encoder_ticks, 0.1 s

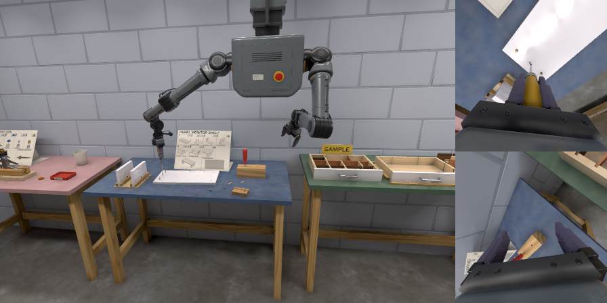R joints -38 1 -12 130 -3 -60 -125, 313 -131 263, 50 22 -84, -55 -66 -50, 94. L joints -20 55 22 54 -69 -25 164, 202 713 171, 0 0 -100, -79 -61 0, 27. Torso joints 698. Base. Camera -1364 -53 748, 93 18 -32, 18 -98 -4
1611,2059,1912,3527,2010,1365,626,94,1826,2675,2301,2663,1267,1762,3915,27,698,0,0,2048

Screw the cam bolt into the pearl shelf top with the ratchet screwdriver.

1611,2059,1912,3526,2010,1365,626,94,1825,2675,2301,2663,1267,1763,3915,0,698,0,0,2048
